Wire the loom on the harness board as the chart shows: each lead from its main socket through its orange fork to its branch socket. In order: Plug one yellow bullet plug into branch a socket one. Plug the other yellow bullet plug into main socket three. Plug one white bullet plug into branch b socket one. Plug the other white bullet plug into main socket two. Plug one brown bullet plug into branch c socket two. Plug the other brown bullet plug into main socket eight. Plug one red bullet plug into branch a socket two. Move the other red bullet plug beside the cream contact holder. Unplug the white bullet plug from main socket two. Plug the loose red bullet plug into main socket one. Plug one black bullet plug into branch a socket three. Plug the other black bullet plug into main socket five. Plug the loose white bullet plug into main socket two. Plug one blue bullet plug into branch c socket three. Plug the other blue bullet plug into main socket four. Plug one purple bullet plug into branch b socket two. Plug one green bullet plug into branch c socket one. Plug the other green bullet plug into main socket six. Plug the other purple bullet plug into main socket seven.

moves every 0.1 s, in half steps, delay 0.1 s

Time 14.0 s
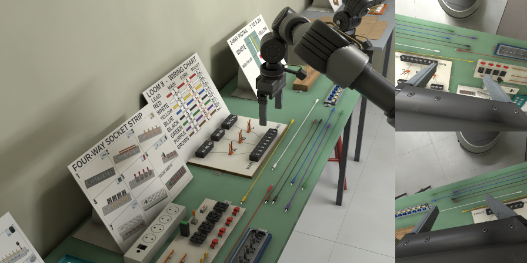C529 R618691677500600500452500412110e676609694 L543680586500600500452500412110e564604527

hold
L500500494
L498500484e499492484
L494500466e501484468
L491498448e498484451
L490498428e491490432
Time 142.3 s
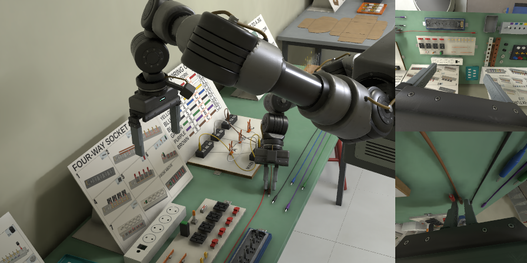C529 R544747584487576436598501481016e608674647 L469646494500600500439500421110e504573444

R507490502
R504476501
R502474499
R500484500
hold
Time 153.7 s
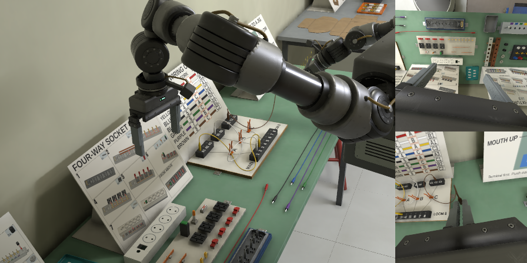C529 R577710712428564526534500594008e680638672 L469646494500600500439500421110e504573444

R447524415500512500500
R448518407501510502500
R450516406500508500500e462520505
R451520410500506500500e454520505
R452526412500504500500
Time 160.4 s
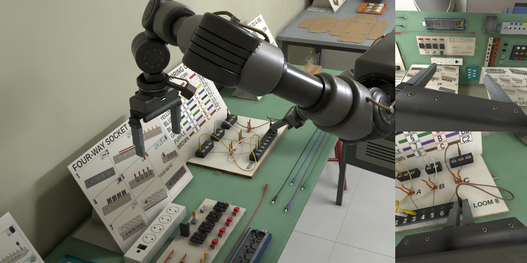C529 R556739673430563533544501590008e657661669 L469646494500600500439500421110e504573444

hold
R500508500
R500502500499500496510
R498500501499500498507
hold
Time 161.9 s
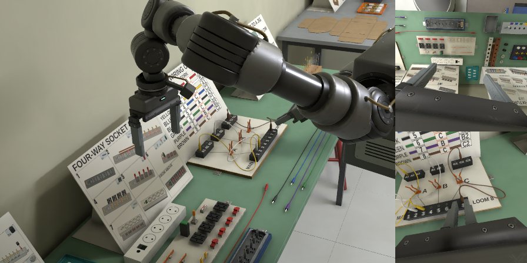C529 R561728669432565534545501589015e664654671 L469646494500600500439500421110e504573444

R501450454486518494500e468468511
R493460448483522490500e441476511
R487472441480526489500e407480508
R483482440478528490500e377476500
R480488437478530490500
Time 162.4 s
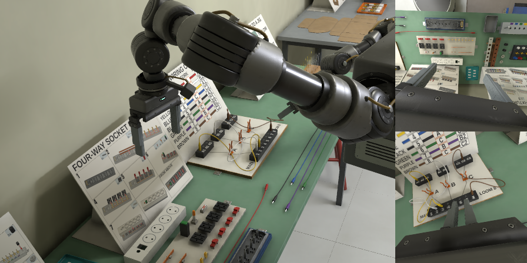C529 R561718656442574535560510579015e647647673 L469646494500600500439500421110e504573444

R479492435478532488500e341466477
R479494435478534488500e341448467
R479496435477534486500e354434461
R481498435477534486500e367426449
R483500432477534486500e386432450
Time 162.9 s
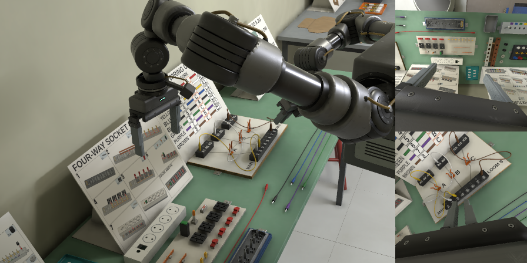C529 R556716640458585532581518557015e612634665 L469646494500600500439500421110e504573444

R482500430478534488500e400440443
R482502430476532488500e421446448
R480502431476532488500e428446446
R482502430476532488500e444462451
R480502429476530488500e452480456
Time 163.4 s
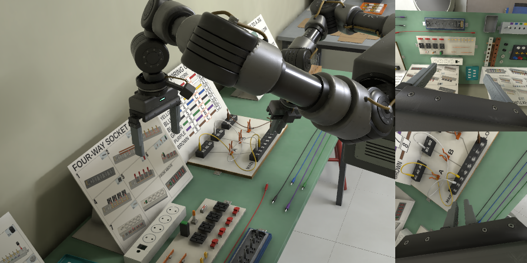C529 R551716622476594524595518527015e591621651 L469646494500600500439500421110e504573444

R480506429476530488500e459486458
R481512433476530490500e464498462
R481516433478530490500
R481522435479528492500
R482528438479526492500
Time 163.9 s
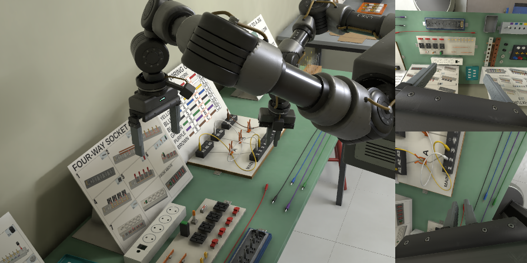C529 R546719604490599509599511497015e582623642 L469646494500600500439500421110e504573444

R484532444481524493500
R486532450483522492500
R488528458486518494500
R489522468489514497500
R493516477491510498500
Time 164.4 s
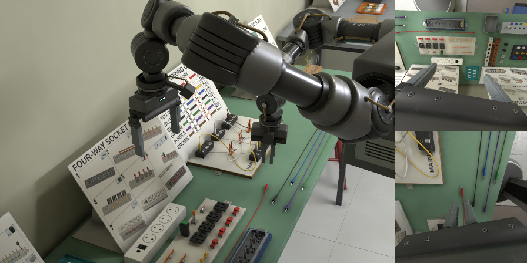C529 R542727591497600495597502477015e579632637 L469646494500600500439500421110e504573444

R496512487496508499500
R498506492498504499500
hold
hold
hold
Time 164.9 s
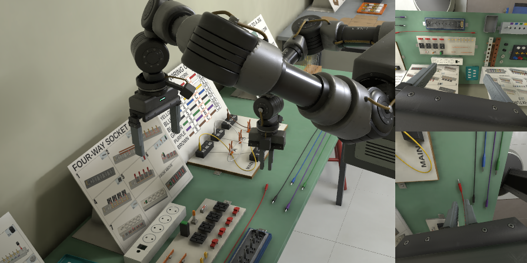C529 R541729588498600492596500472015e578634636 L469646494500600500439500421110e504573444

hold
R503510503502500499500
R504520507504500499500
R505536509508498498500
R503550512510498497500
R503558510510498497500e491530477
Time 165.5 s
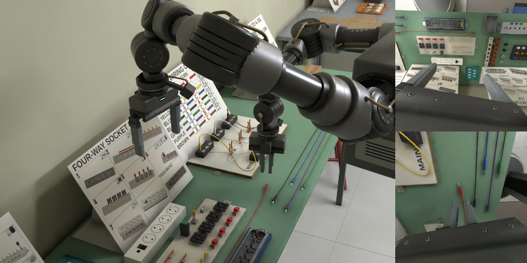C529 R542735590499600496596500473015e577638633 L469646494500600500439500421110e504573444

R503560510508500500500e494530481
R502552506
R501542504502500499500
R501530502
R500522500
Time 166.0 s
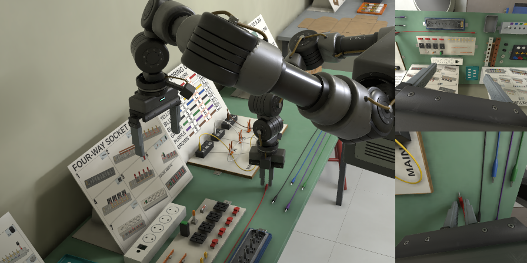C529 R542748591500600500596500474015e576646629 L469646494500600500439500421110e504573444

R500514500
R500508500
hold
hold
R500500500500500500485
hold
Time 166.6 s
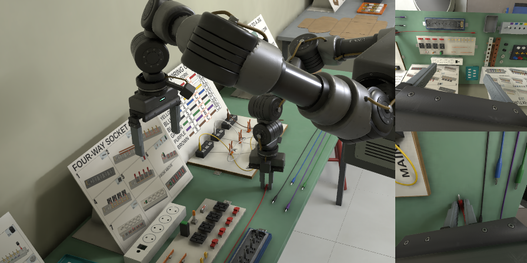C529 R542750591500600500596500473015e577647629 L469646494500600500439500421110e504573444

hold
hold
hold
hold
R501494502
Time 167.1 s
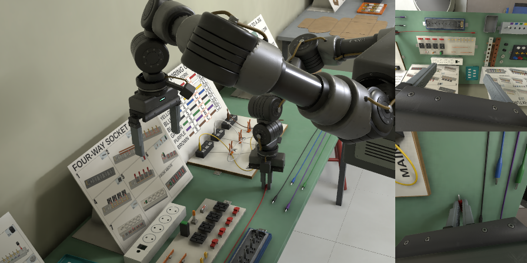C529 R542750591500600500596500473008e577647629 L469646494500600500439500421110e504573444

R501486504
R506478515
R514472527
R524464547
R533462563
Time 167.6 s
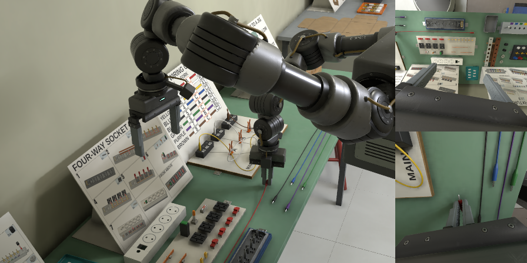C529 R544745595500600500596500474008e579643635 L469646494500600500439500421110e504573444

R540464580500502500500
R545472591e556466571
R548478601500504500500e565464573
R550484602500506500500
R553490605500508500500
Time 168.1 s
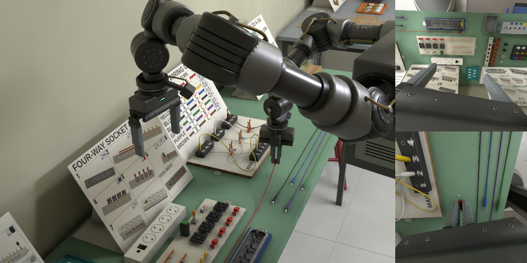C529 R554738617499600500596501471008e595634653 L469646494500600500439500421110e504573444

R551496604500508500500
R551500606499510498500
R551500606499510498500
R551500606500510500500e574486539
R551500604502510499500e572486533
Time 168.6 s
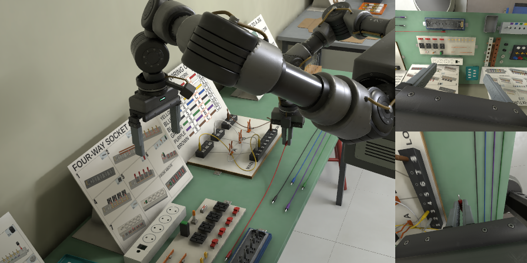C529 R568737645500600500593500464008e615632667 L469646494500600500439500421110e504573444

R551500606502510499500e568486528
R553506604500508500500e563492524
R551510604501506502500
R550516602
R550520602502504499500
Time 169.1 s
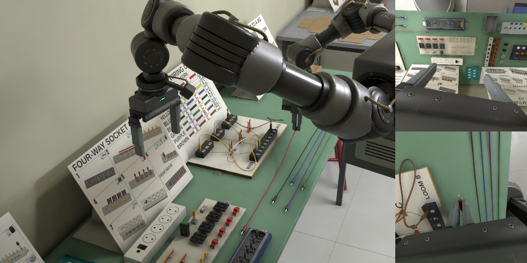C529 R581738672499600500590501457008e630631672 L469646494500600500439500421110e504573444

R550524602
R547526597
R542528588e516530499
R536528573
R529526558
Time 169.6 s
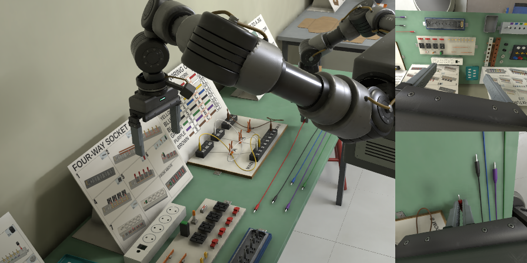C529 R593745696500600500590500456008e635637673 L469646494500600500439500421110e504573444

R519520538
R511516524
R503512512
R502508506
hold
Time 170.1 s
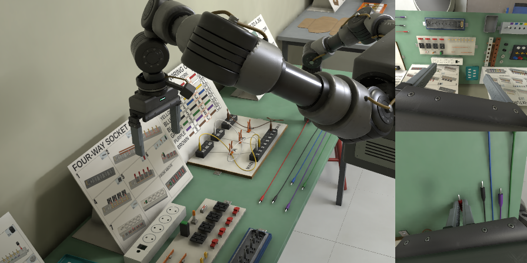C529 R596749704500600501590500456008e634641672 L469646494500600500439500421110e504573444

hold
hold
hold
R500500500498500501510
R500500500498500501507
hold
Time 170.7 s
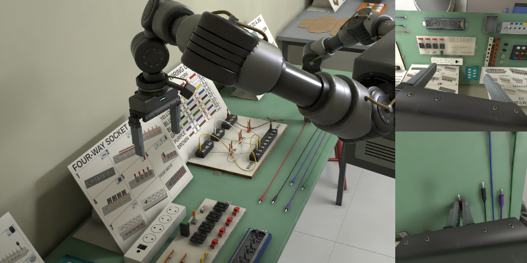C529 R596750704500600500590500456014e634641672 L469646494500600500439500421110e504573444

hold
R500498500
R500494500
R500486500
R502474499
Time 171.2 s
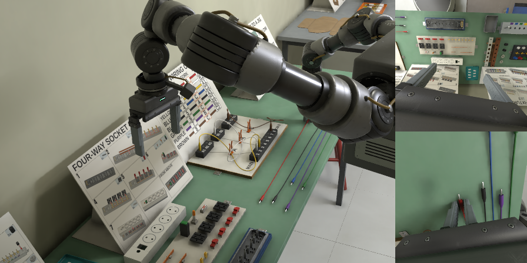C529 R596749704500600500590500456015e634640672 L469646494500600500439500421110e504573444

R499460498
R498448494
R495436491
R492432479498500501500
R484434465496498501500
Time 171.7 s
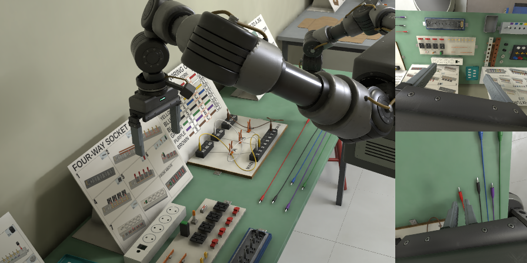C529 R595735702499600500590501456015e639631675 L469646494500600500439500421110e504573444

R477442450494498502500
R469450436492500502500
R462462419490500503500e500474500 Le500500500
R457472408491500505500e493478498
R452478399489498505500
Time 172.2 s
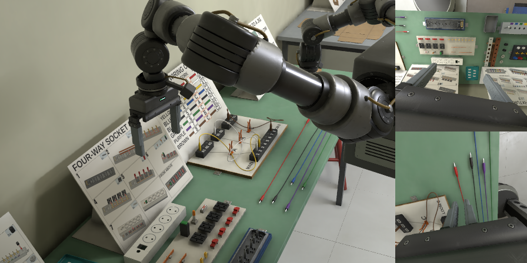C529 R587723684496600494590501457015e641623675 L469646494500600500439500421110e504573444

R454482397488498503500
R451484395487498504500
R451488395487500506500
R451492393489500505500
R451494393489500505500
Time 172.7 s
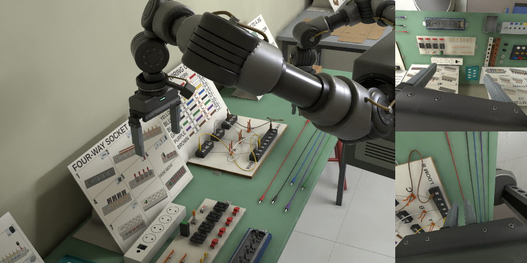C529 R575719657492599485590500457015e635624674 L469646494500600500439500421110e504573444

R451498395489498505500e452508491
R449500396487498506500
R451504395487498506500
R451506395489500505500
R451508395489500505500
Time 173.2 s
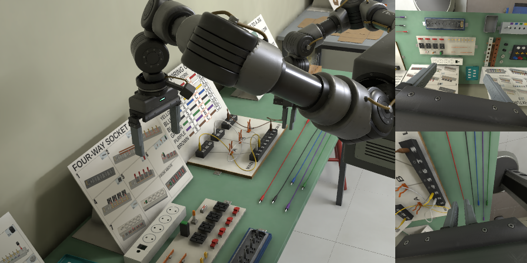C529 R562720630488596475591500458015e622628670 L469646494500600500439500421110e504573444

R451510395489498505500e438526472
R453512393489498505500e437524468
R451512393489498505500
R452516397489500505500
R452516399489500505500
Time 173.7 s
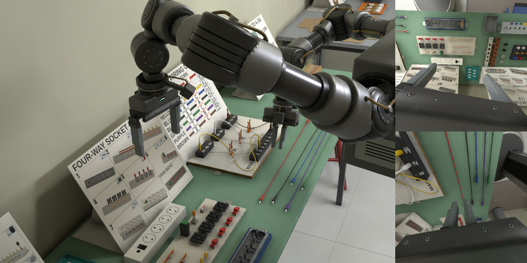C529 R549723603485593466591500459015e606636661 L469646494500600500439500421110e504573444

R456522404489500505500
R458524412489498505500
R466524426493498504500e460528462
R472522439495500504500
R481522456495500504500
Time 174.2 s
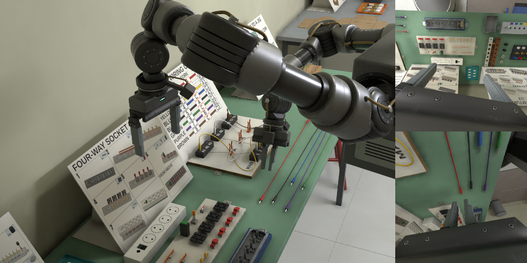C529 R539729582482589459592500460015e594644650 L469646494500600500439500421110e504573444

R487518468
R494514485
R496510495
hold
R500502500
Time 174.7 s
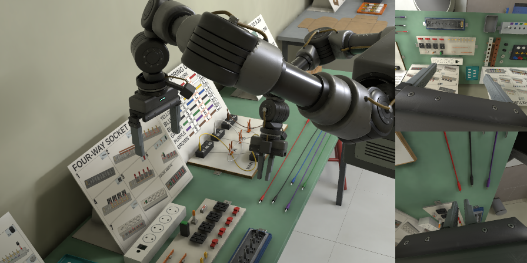C529 R537732578481588457592500460015e592648647 L469646494500600500439500421110e504573444

hold
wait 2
R500502500496500501500
R500508500493502504500
R500516500485502506500
R502522499479502508500
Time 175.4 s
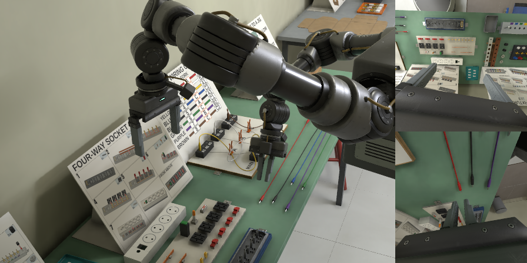C529 R537734577479586453591500459015e595651649 L469646494500600500439500421110e504573444

R499528498476502511500
R499532496474502512500
R498536494476502511500
R496534495482502509500
R496534495
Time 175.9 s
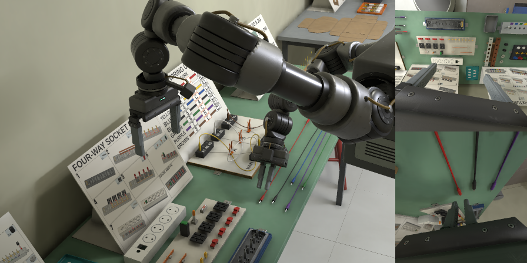C529 R537742576471572437591500458015e604664650 L469646494500600500439500421110e504573444

R496530495495500504500
R498524494
R501520496
R499512498
R500506500
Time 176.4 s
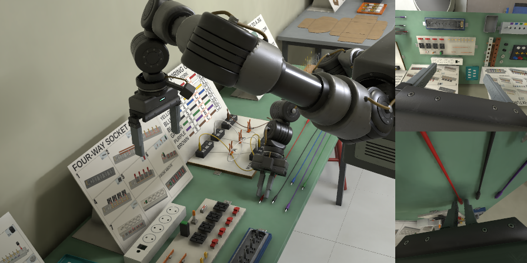C529 R536748575470571436591500458015e605669648 L469646494500600500439500421110e504573444

R500502500
hold
R500500500500500500485
hold
hold
hold
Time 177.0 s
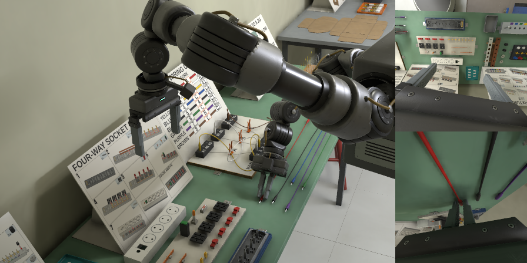C529 R537748575470570436591500458008e605669648 L469646494500600500439500421110e504573444

hold
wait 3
R500494500
R500486500
R497474505502498501500e493476510
R495464510507496502500
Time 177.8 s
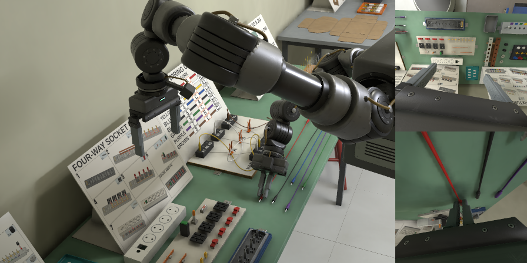C529 R536746576470571436591501459008e604667649 L469646494500600500439500421110e504573444

R488450518511492503500
R484440525516488504500
R477432536521484507500
R473428543526480509500
R470428548530478510500
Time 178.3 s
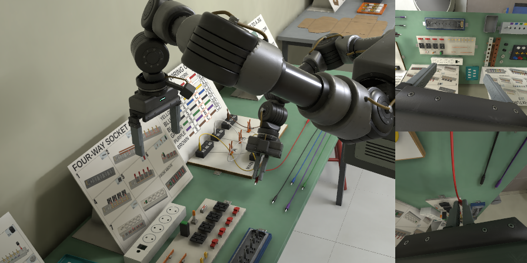C529 R531730583473579444595511470008e599651653 L469646494500600500439500421110e504573444

R467430551530478510500
R467436551530478510500e469410494
R467444551530478510500
R467450551532476512500
R468460549532476512500
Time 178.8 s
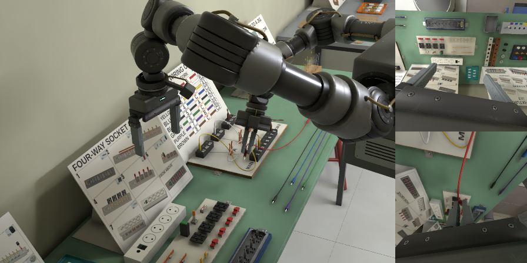C529 R523715596474589462597526495008e591630651 L469646494500600500439500421110e504573444

R468470549532478512500
R466476549532478510500
R468478549530478510500
R468478549531478512500
R468480549531478512500
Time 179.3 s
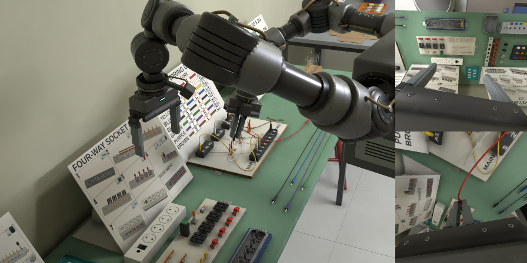C529 R514708609471594482592533523008e586618646 L469646494500600500439500421110e504573444

R470482546532478512500
R470486548532478512500
R470492546531478512500e486478481
R470498548530478510500e489480482
R470500548531478512500
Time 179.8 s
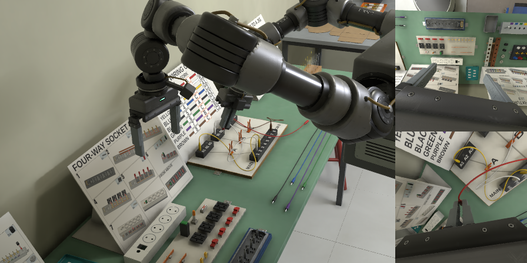C529 R506705621463593501581531549008e583612641 L469646494500600500439500421110e504573444

R471504546531478512500
R471506546532478512500
R471508544531478512500e495516497
R471512546531476512500e499526504
R472520548531478512500e500536506
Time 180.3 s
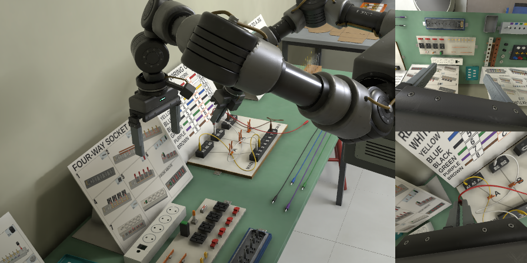C529 R499707633452586517566522572008e581614640 L469646494500600500439500421110e504573444

R472524548531478512500e502540508
R473532545531478512500e505548509
R475538543530478510500e505556511
R479546535526482509500e506562507
R482550530521484508500e510568507
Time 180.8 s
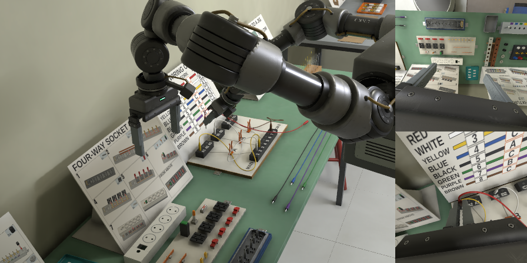C529 R492716644441576528549506587008e582627641 L469646494500600500439500421110e504573444

R488552522515488508500
R492552517510492505500e508558500
R498550507505496503500e508558498
R499544502e504544493
R500536500
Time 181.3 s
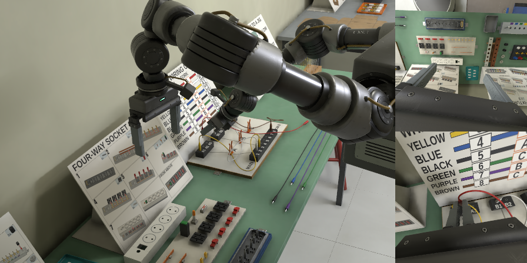C529 R490729648437571530543500590008e584642641 L469646494500600500439500421110e504573444

R501530498
R501524498
R500518500
R500516500
R502514499
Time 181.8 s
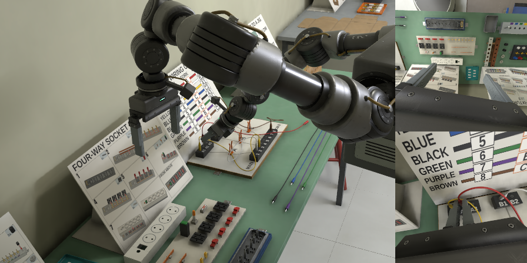C529 R490735648436571530543500590008e583646639 L469646494500600500439500421110e504573444

R500510500
R500508500
R500506500
R500506500
R500506500500500500500
